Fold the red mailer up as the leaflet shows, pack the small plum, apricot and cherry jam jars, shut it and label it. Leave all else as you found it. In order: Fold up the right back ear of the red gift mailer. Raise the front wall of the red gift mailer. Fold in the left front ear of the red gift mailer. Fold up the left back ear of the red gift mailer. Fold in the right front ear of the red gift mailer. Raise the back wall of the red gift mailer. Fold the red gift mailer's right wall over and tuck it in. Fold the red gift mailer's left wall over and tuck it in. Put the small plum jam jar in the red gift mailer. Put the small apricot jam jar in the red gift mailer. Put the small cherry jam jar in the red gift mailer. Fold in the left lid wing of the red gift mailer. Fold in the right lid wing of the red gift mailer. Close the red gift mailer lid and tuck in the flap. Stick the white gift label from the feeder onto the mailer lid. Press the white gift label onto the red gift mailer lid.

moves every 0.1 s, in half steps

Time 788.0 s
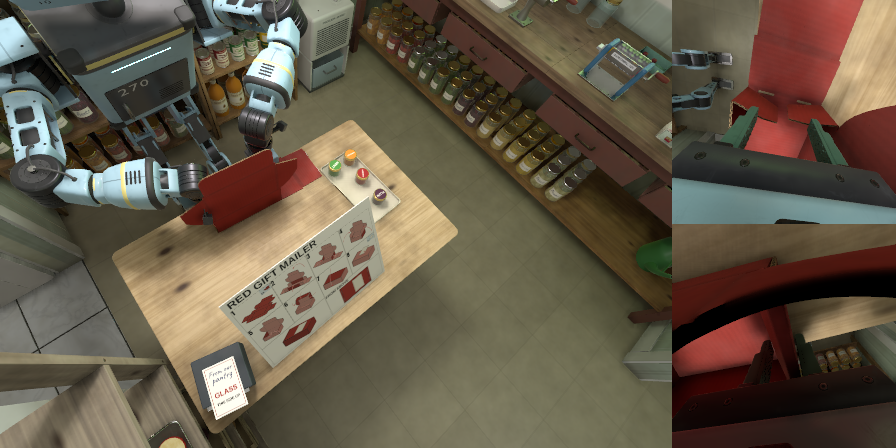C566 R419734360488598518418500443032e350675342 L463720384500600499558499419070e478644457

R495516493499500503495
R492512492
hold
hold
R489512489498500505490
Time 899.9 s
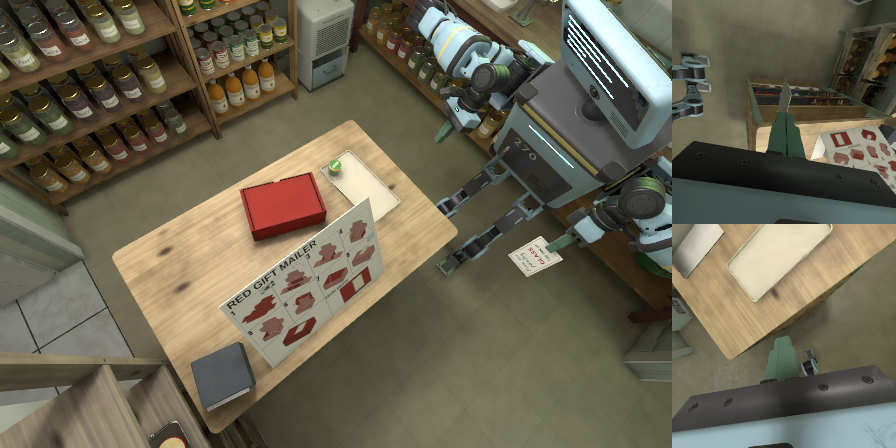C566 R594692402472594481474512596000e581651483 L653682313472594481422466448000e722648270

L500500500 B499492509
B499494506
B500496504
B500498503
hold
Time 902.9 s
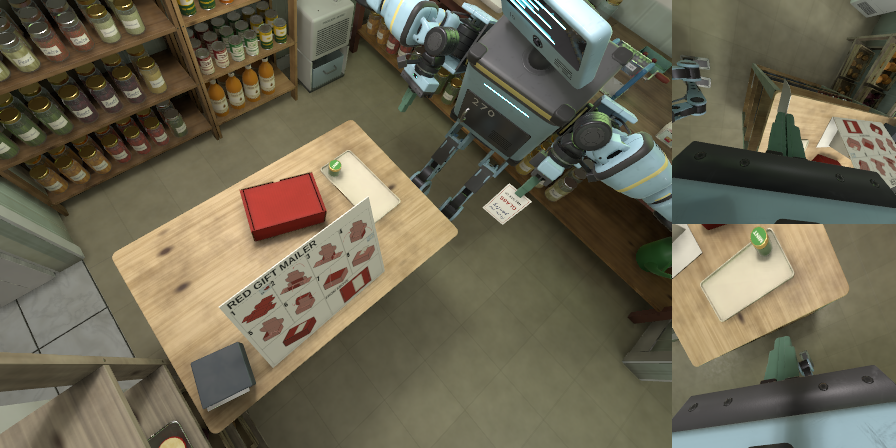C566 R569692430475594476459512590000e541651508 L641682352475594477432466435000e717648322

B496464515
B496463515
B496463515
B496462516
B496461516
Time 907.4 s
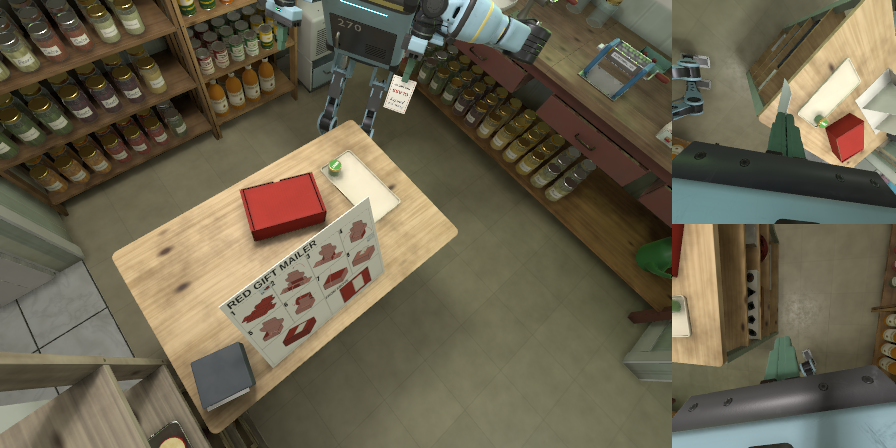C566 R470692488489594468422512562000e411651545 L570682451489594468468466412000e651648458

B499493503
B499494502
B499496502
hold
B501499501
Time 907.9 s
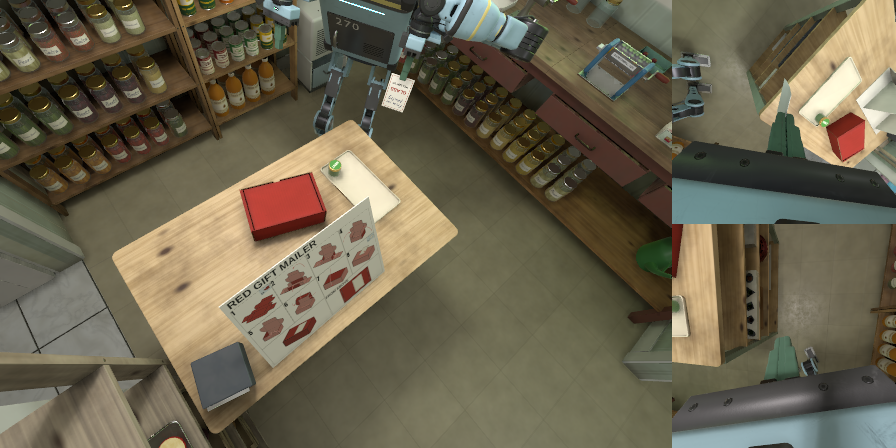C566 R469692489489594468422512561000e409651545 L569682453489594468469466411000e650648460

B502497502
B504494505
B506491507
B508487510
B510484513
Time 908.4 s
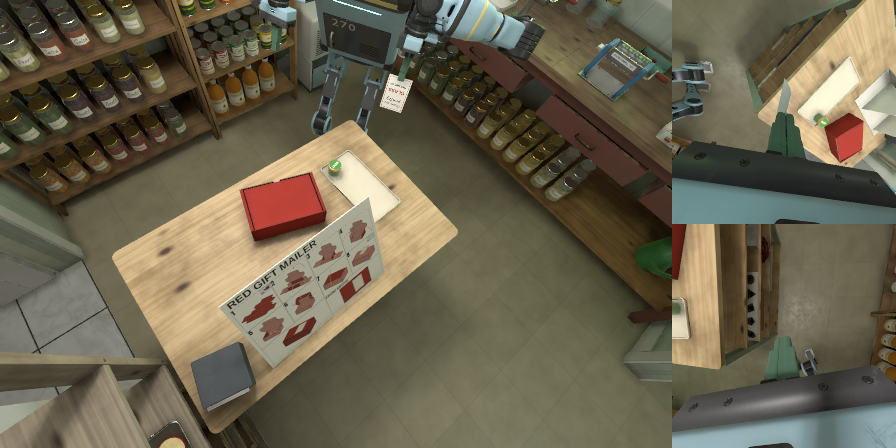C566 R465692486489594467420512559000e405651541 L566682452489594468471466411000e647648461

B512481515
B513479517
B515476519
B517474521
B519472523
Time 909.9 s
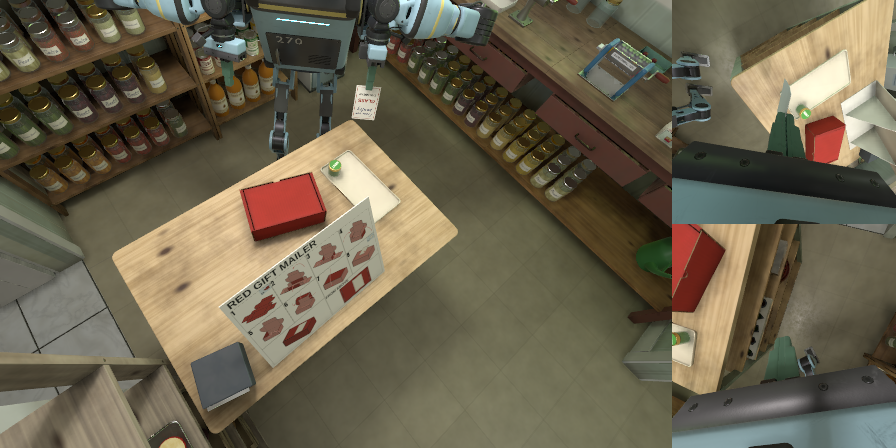C566 R434692444499594466407512535000e360651479 L541682440499594466497466406000e615648472

B525462531
B524463530
B523464529
B523465528
B522467527
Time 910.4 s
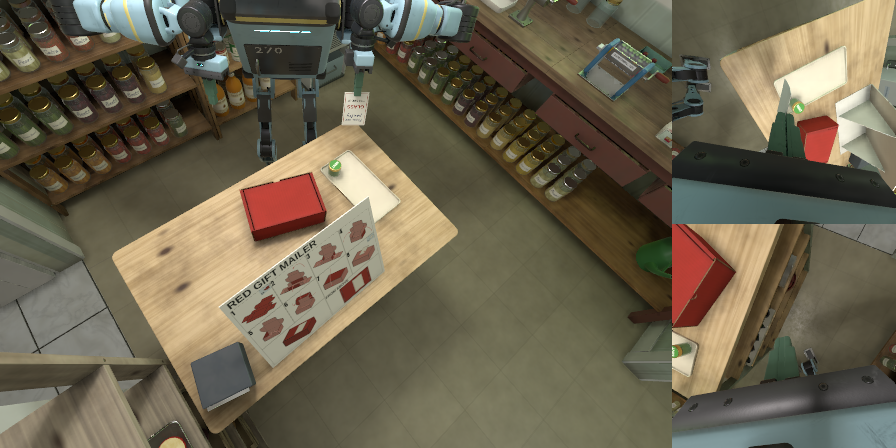C566 R425692425503594466404512524000e348651451 L531682433503594466508466406000e602648473

B521469525
B519471524
B518473522
B516475521
B514477518
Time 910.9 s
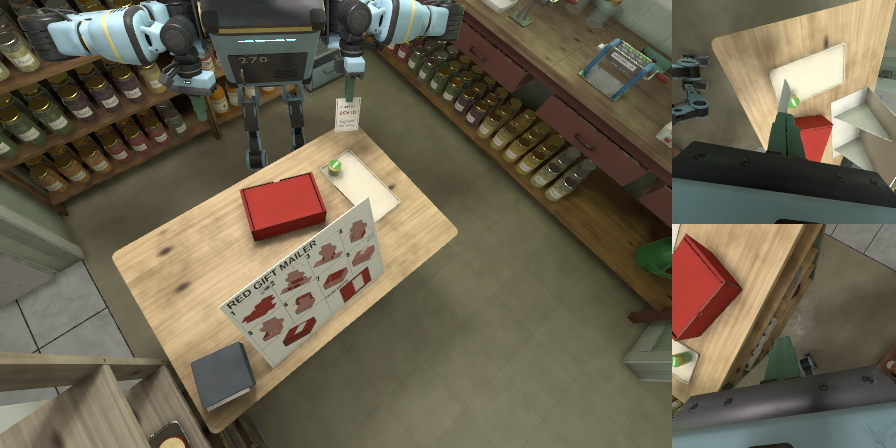C566 R419692407506594467402512514000e340651429 L524682426506594467517466407000e592648473

B513480516
B511483514
B509486512
B507489509
B505492506
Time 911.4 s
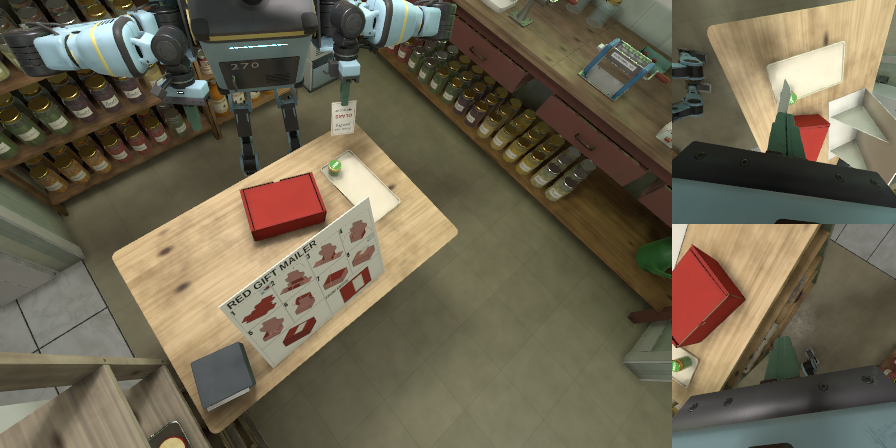C566 R417692399508594467401512510000e337651416 L521682422508594467521466408000e586648473

B503495504
hold
hold
L498502496
L481508475492498497500
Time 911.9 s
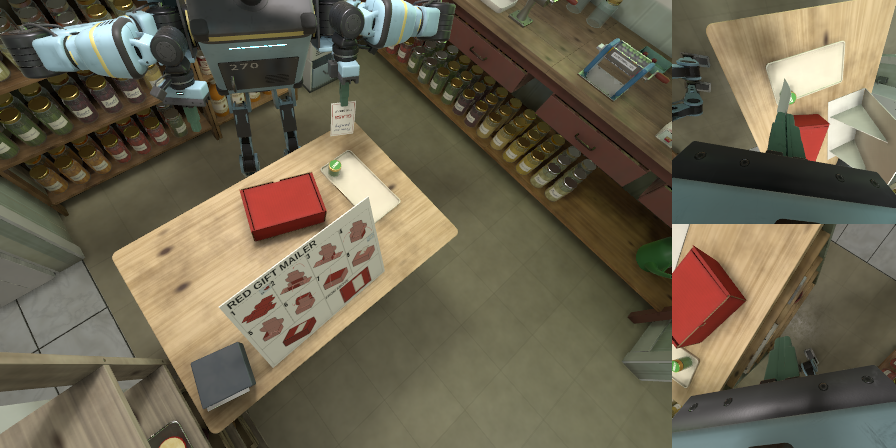C566 R417692399508594467401512510000e337651414 L521682421508594466522465409000e585648472

L460514451485498495500
L441520431478498494500
L433522417473496492500
L429524413470496491500e432486414
L429524413470496491500e425488419
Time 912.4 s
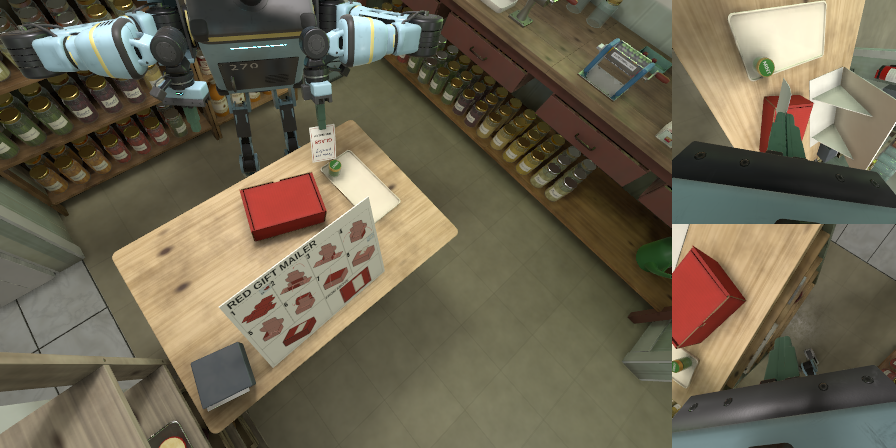C566 R417692399508594467401512510000e337651414 L503688401516583447521444420000e571645453

L429522413471496493500
L429522413471498493500
L429522413470498491500
L429522413470496491500
L428522415471496493500
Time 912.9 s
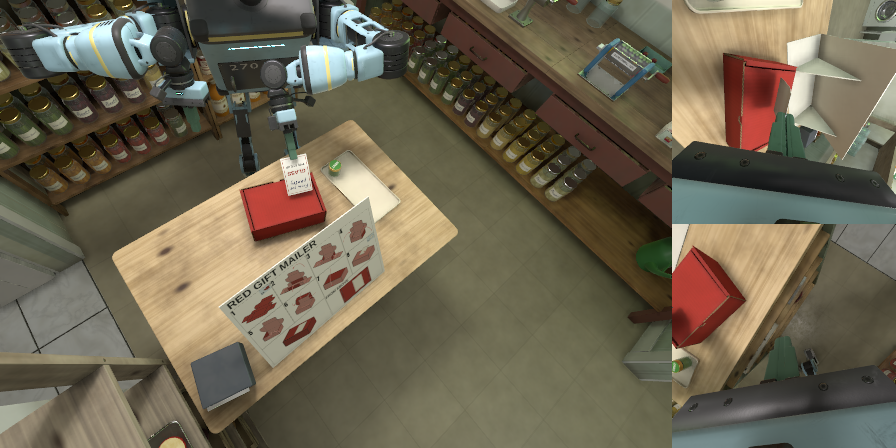C566 R417692399508594467401512510000e337651414 L486694380523567429519426436000e548647433

L431520418471498493500e407518454
L440518428473498492500e418516465
L452514442478498494500e431516475
L473508466
L491502489496500500500
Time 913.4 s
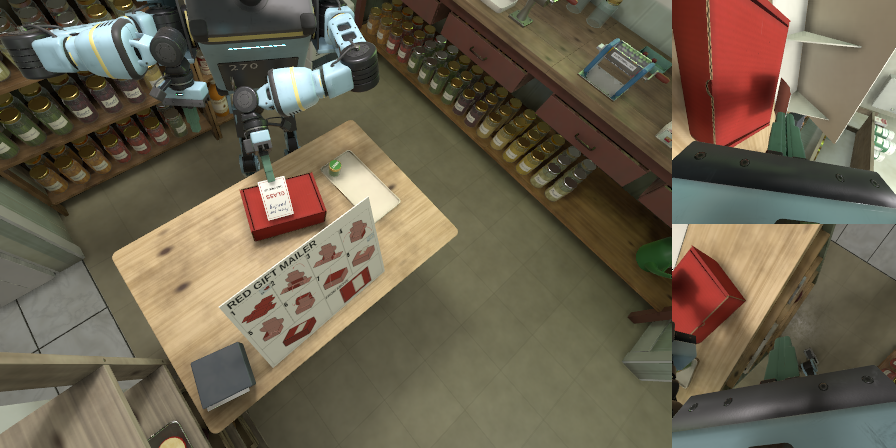C566 R417692399508594467401512510000e337651414 L471699363528550418516414452000e528651425

hold
hold
L500506496
L501512493
L502516495
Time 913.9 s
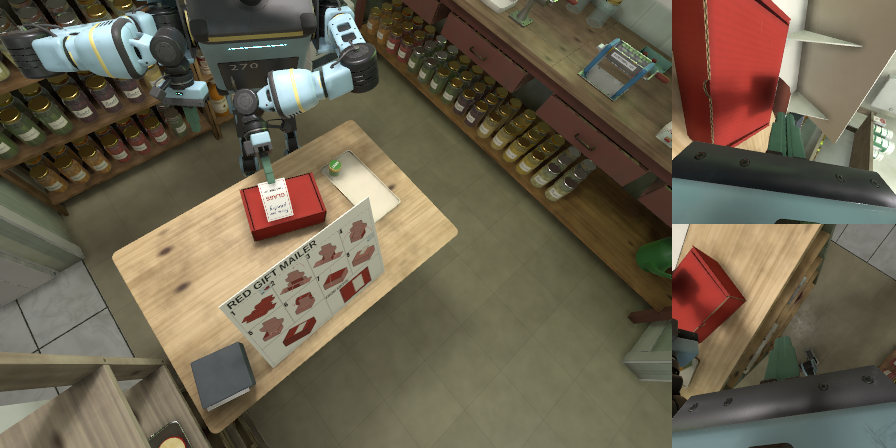C566 R417692399508594467401512510000e337651414 L471700362528550418516413453000e528652425

L499518498
L497520503
L497522508
L498526510
L496528512
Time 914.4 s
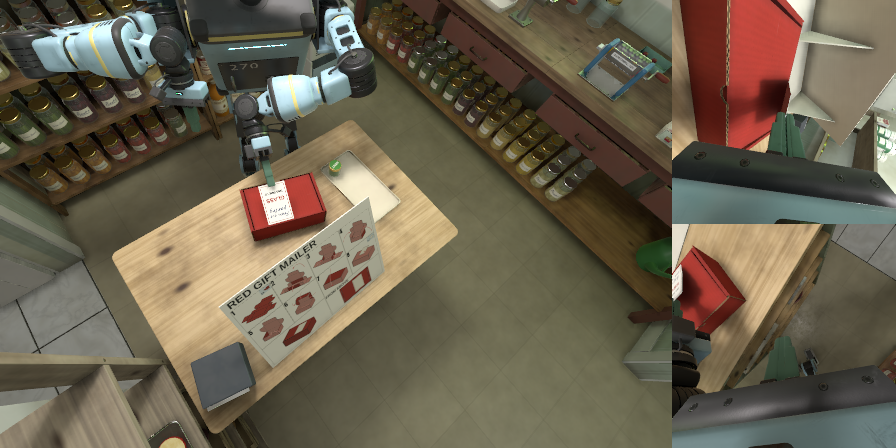C566 R417692399508594467401512510000e337651414 L470706364528550418516413453000e527655424

L496530512
L496530510
L497530508
L498526505500500500514
L499514503
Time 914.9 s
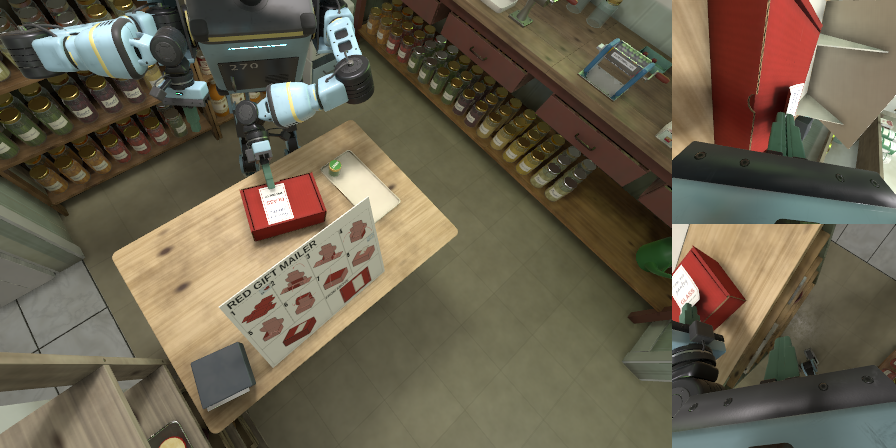C566 R417692399508594467401512510000e337651414 L470714366528550418516413453007e526660423

L498502501500500500526
L500494500
L500492500
L500494500
hold
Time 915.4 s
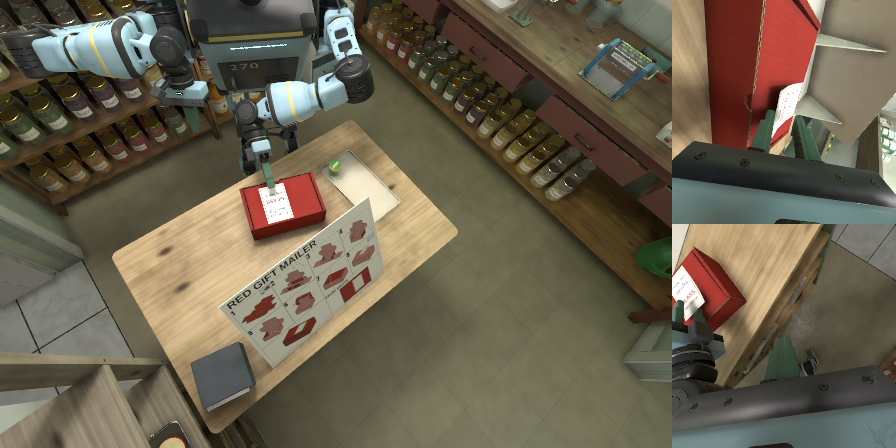C566 R417692399508594467401512510000e337651414 L470713366528550418516413453026e526659423

hold
hold
L491488525503500501497
L486476540508502503500
L502470499518502506483
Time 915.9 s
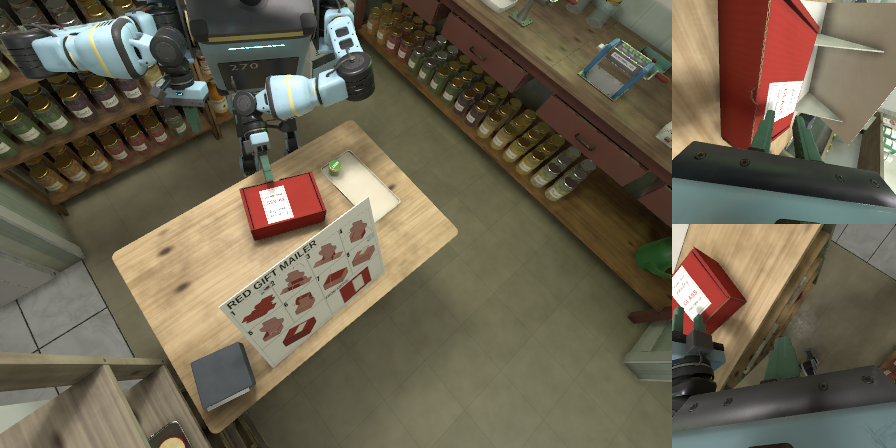C566 R417692399508594467401512510000e337651414 L468710371527552419517415451026e526658423

L522474443527500508481
L533488408525498509500
L535508401520500507485
L531530418515500505500
L522544439509500505500
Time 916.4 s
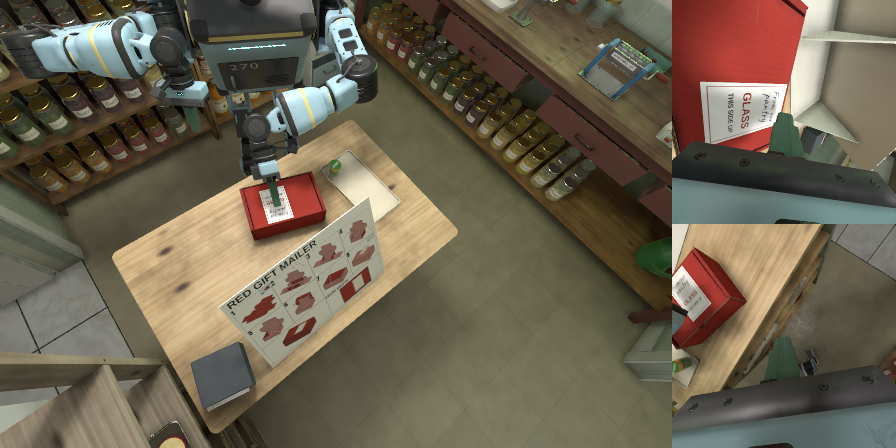C566 R417692399508594467401512510000e337651414 L476711349523570432522429434000e530660423

L510546468
L502540490500502500500
L500524500
L500508500500500500500
hold
hold
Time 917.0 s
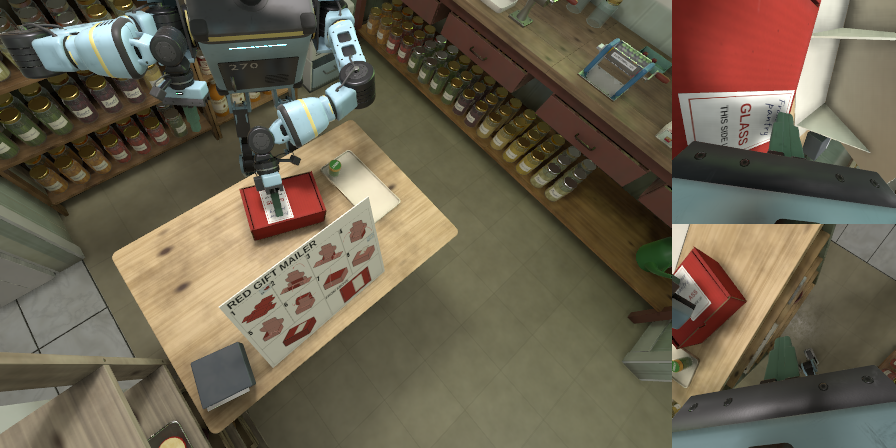C566 R417692399508594467401512510000e337651414 L476717346522570433522429433000e529664423

L501494502
L498484505
L491482525
L485490547e506480504
L486504540
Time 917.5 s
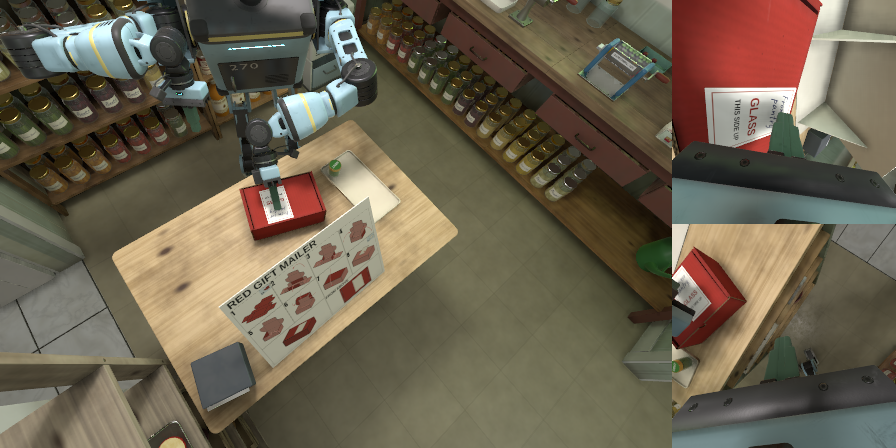C566 R417692399508594467401512510000e337651414 L475714351522571433522429433000e530661423

L492516523
L497522508
L500518500
L500512500
L500506500
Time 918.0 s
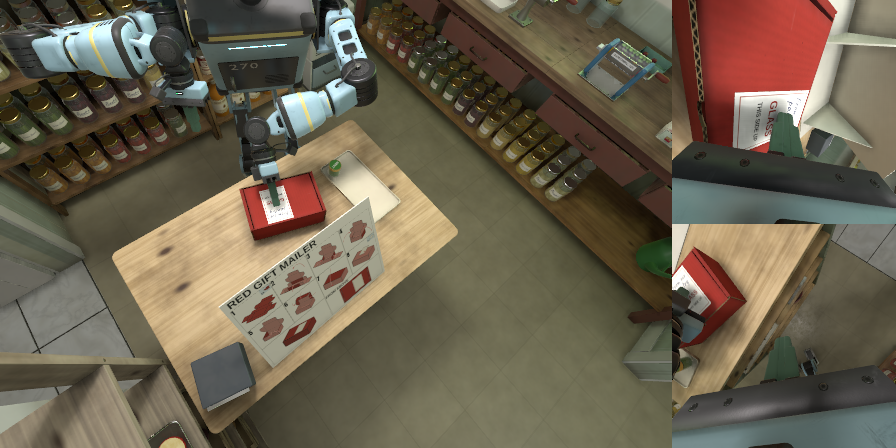C566 R417692399508594467401512510000e336650414 L474717354522570432522429434000e530663423

L500496500
L498486505
L490482528
L482488551
L485502543
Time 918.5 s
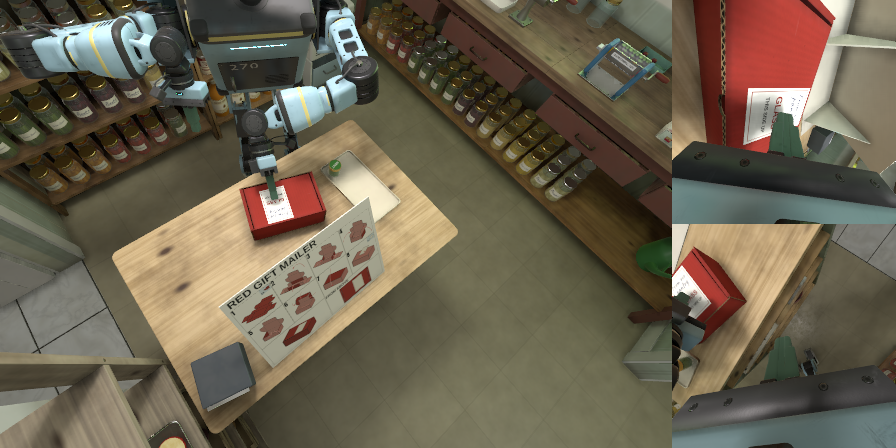C566 R417692399508594467401512510000e337651414 L472714360522571433522429433000e531660423

L493514520
L499520507
L499520503
L498512501
hold
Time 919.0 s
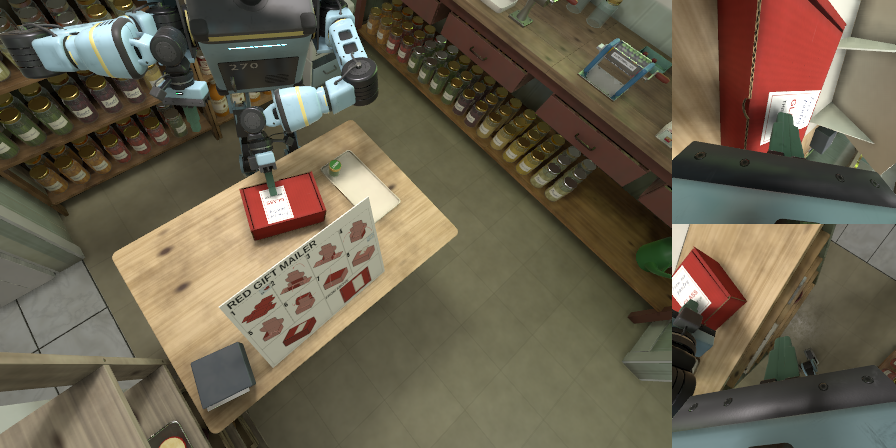C566 R417692399508594467401512510000e337650414 L471717363523570432522429434000e530662423

hold
R499500498500500500514 L495482509503500501514
R500500500500500500536 L498458522503500501526
L522448543505502502500
R501500502500500500540 L549452562510504502510
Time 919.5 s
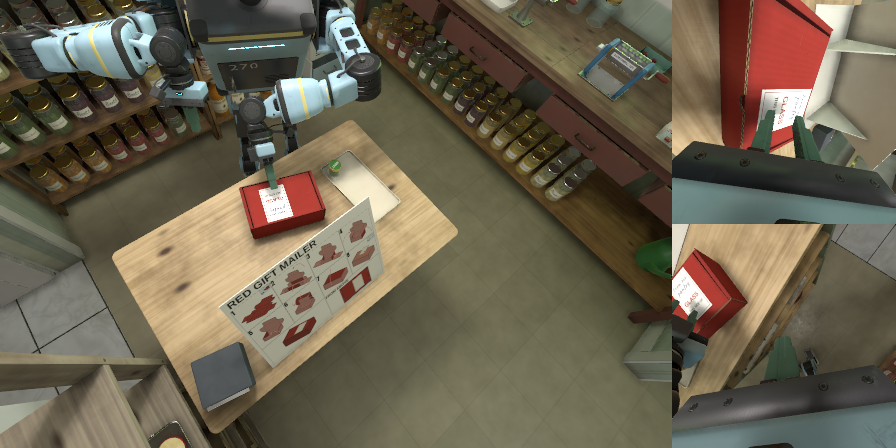C566 R417692399508594467401512510000e337651414 L472710368522572434522430432026e534658425

R502500499500500500540 L570464570512504504500
R502500499500500500540 L578474574512504504507e593476548
R500500500500500500539e501496502 L579478575512506504500e593478557
Re500502500 L580480577514506503507e591484564
L581482579514506503500e590496571
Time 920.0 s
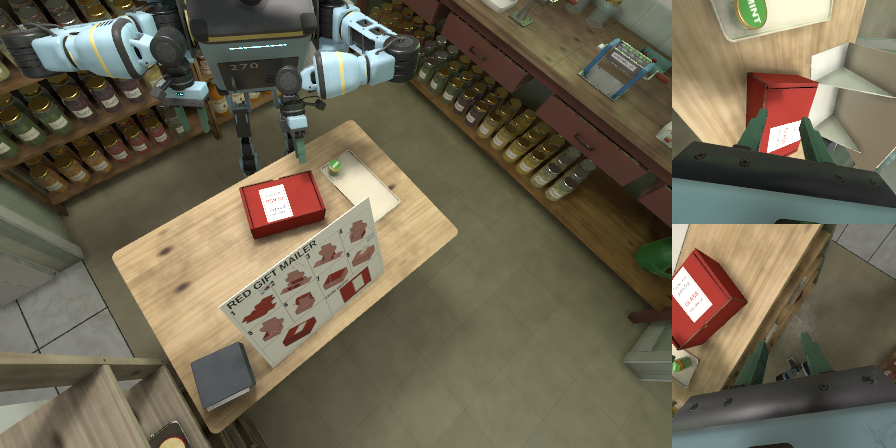C566 R417692399508594467401512509050e336651414 L493703388516579441520439423046e559652438

L578476574513504505504e585492579
L568482565512504504500
L554486551510504502500
L531494528507502501500
L510498509
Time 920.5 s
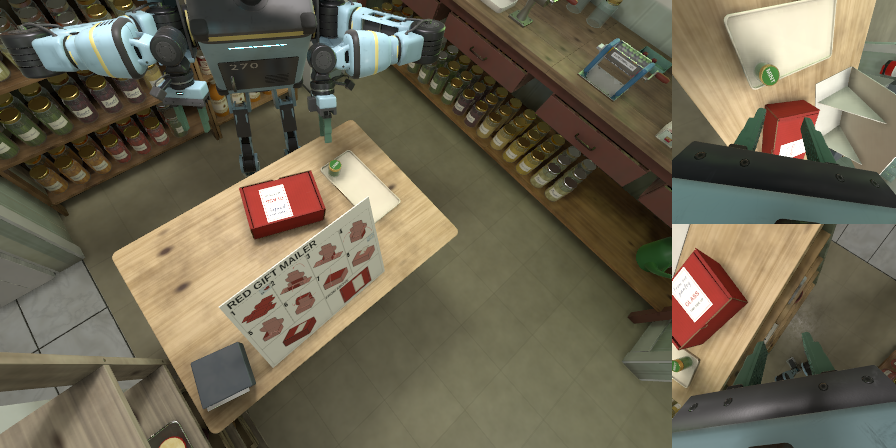C566 R417692399508594467401512509050e336650414 L509698403511584448519446418050e576651456

L500500500
hold
hold
hold
hold
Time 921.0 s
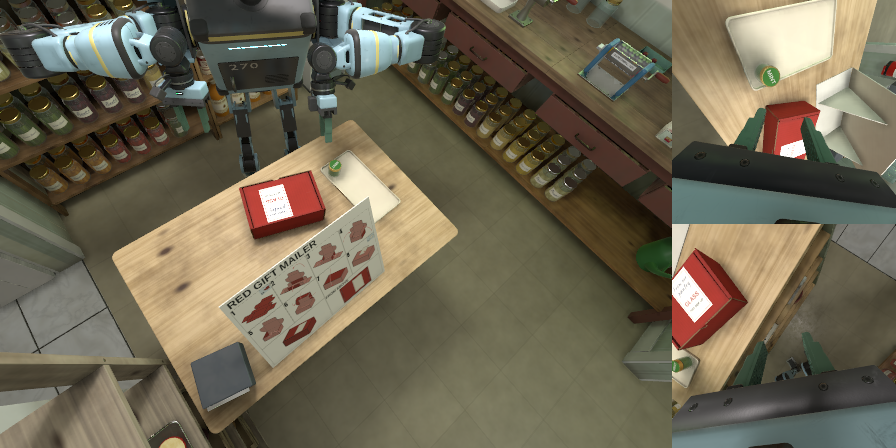C566 R417692399508594467401512510050e336650414 L509698403512585448519447417050e576651456

hold
hold
hold
hold
hold
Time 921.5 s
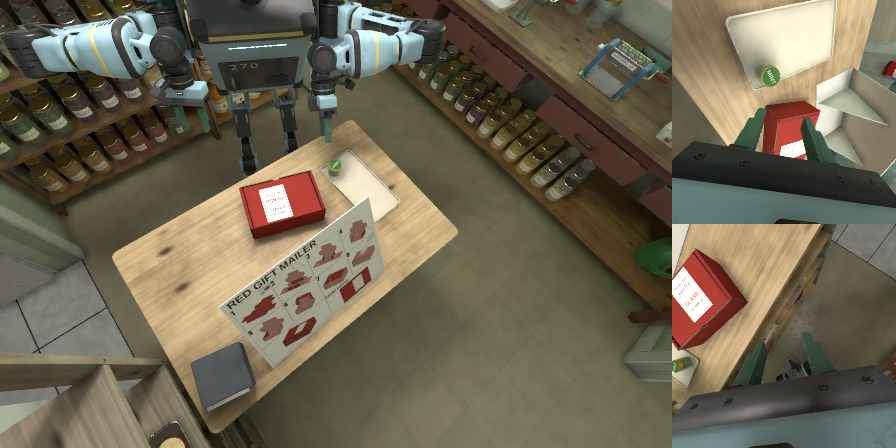C566 R417692399508594467401512510050e336650414 L509698403512585448519447417050e576651455

done
